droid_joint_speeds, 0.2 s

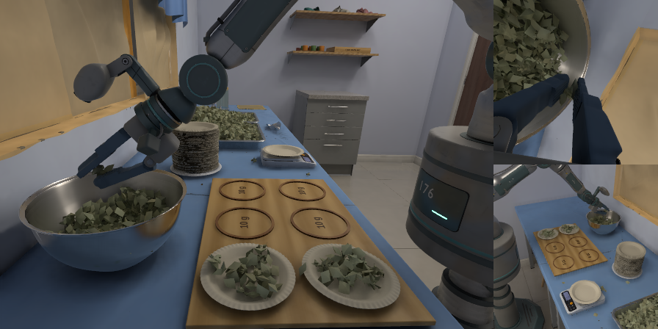R joints -6 56 84 3 -12 88, 855 81 166, 78 7 -62, 62 4 79, 13. Torso joints 221. Base. Camera 617 531 342, -6 -94 -33, -100 5 3

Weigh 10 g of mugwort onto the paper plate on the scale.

[0.02, -0.02, 0.04, -0.22, -0.06, 0.19, 0.86, 0.000, 0.000, 0.000, 0.00]
